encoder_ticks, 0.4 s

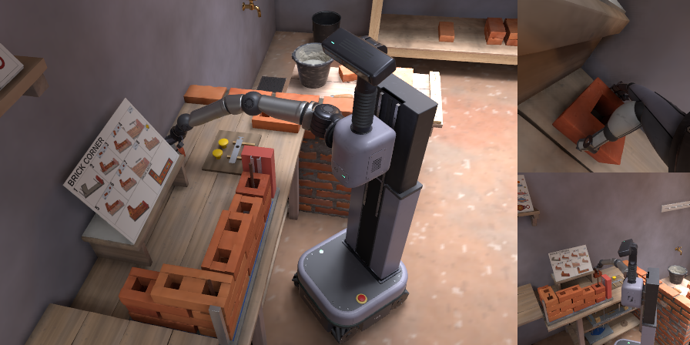R joints 101 59 30 38 -44 -29 12, 545 -602 44, 8 9 -99, 73 -68 -1, 81, tips 13 -11 102, 18 100 96, 3 99 99, -11 100 95. Torso joints 679. Base. Camera 845 802 1344, -31 -62 -72, -86 51 -7
3198,2714,2388,2484,1552,1717,2182,81,13,-11,102,18,100,96,3,99,99,-11,100,95,679,0,0,2048

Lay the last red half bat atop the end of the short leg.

3370,2728,2301,2551,1479,1662,2235,81,14,16,105,17,84,102,3,89,101,-11,97,97,679,0,0,2048
